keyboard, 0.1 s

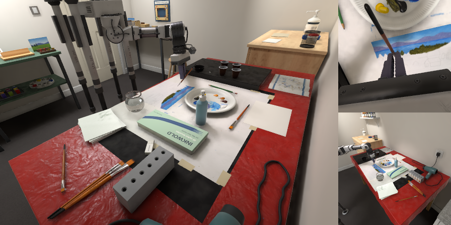R 58 330 820, 11 99 -10, -57 -2 -82, 5. Base. Camera 417, -2 56 83, 100 4 0

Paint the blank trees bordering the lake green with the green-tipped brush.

> d2 f3 s1 x5
